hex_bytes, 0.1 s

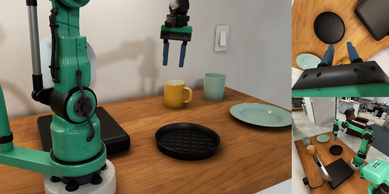R 73 137 680, -7 100 1, -98 -7 19, 32. Camera 373, 0 33 94, 100 0 0

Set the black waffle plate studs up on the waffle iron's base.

7F26FD8A27E88157BC956
